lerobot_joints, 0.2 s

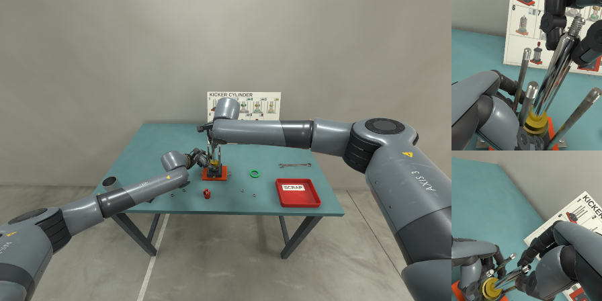R joints 85 36 -84 88 60 -55 60, 665 51 198, -1 0 -100, 93 37 -1, 1, tips 16 34 124, 25 59 125, 6 44 66, -13 42 58. L joints 41 48 -62 92 36 -28 96, 662 64 72, 6 -72 -70, -97 -19 11, 26, tips 17 -17 124, 26 -75 124, 6 -45 63, -13 -42 57. Torso joints 672. Base. Head 0 42. Camera 133 0 634, 74 0 -67, 0 -100 0
{"right_j1.pos": 84.9, "right_j2.pos": 36.4, "right_j3.pos": -84.3, "right_j4.pos": 88.1, "right_j5.pos": 59.7, "right_j6.pos": -55.1, "right_j7.pos": 59.6, "right_grip.pos": 1, "right_thumb_x.pos": 16.2, "right_thumb_y.pos": 33.7, "right_thumb_z.pos": 123.5, "right_index_x.pos": 24.5, "right_index_y.pos": 58.7, "right_index_z.pos": 125.1, "right_middle_x.pos": 5.6, "right_middle_y.pos": 44.0, "right_middle_z.pos": 65.7, "right_ring_x.pos": -13.4, "right_ring_y.pos": 41.5, "right_ring_z.pos": 57.7, "left_j1.pos": 41.1, "left_j2.pos": 47.6, "left_j3.pos": -62.0, "left_j4.pos": 92.1, "left_j5.pos": 36.0, "left_j6.pos": -28.0, "left_j7.pos": 96.0, "left_grip.pos": 27, "left_thumb_x.pos": 17.0, "left_thumb_y.pos": -17.3, "left_thumb_z.pos": 123.7, "left_index_x.pos": 26.1, "left_index_y.pos": -74.7, "left_index_z.pos": 124.4, "left_middle_x.pos": 5.6, "left_middle_y.pos": -44.8, "left_middle_z.pos": 63.5, "left_ring_x.pos": -13.5, "left_ring_y.pos": -41.8, "left_ring_z.pos": 57.0, "t1.pos": 672.1, "forward.pos": 0.0, "left.pos": 0.0, "turn_left.pos": 0.0, "pan.pos": 0.1, "tilt.pos": 42.0}

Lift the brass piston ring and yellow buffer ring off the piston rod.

{"right_j1.pos": 84.9, "right_j2.pos": 37.8, "right_j3.pos": -83.1, "right_j4.pos": 85.4, "right_j5.pos": 73.0, "right_j6.pos": -46.4, "right_j7.pos": 33.8, "right_grip.pos": 0, "right_thumb_x.pos": 19.2, "right_thumb_y.pos": 48.7, "right_thumb_z.pos": 118.5, "right_index_x.pos": 23.5, "right_index_y.pos": 43.7, "right_index_z.pos": 119.1, "right_middle_x.pos": 5.6, "right_middle_y.pos": 45.0, "right_middle_z.pos": 63.6, "right_ring_x.pos": -13.4, "right_ring_y.pos": 42.5, "right_ring_z.pos": 56.7, "left_j1.pos": 41.2, "left_j2.pos": 47.5, "left_j3.pos": -62.1, "left_j4.pos": 91.9, "left_j5.pos": 36.1, "left_j6.pos": -28.0, "left_j7.pos": 95.9, "left_grip.pos": 11, "left_thumb_x.pos": 17.9, "left_thumb_y.pos": -31.6, "left_thumb_z.pos": 121.6, "left_index_x.pos": 25.3, "left_index_y.pos": -64.3, "left_index_z.pos": 122.5, "left_middle_x.pos": 5.6, "left_middle_y.pos": -44.8, "left_middle_z.pos": 63.4, "left_ring_x.pos": -13.2, "left_ring_y.pos": -41.1, "left_ring_z.pos": 57.5, "t1.pos": 671.4, "forward.pos": 0.0, "left.pos": 0.0, "turn_left.pos": 0.0, "pan.pos": 0.1, "tilt.pos": 42.0}
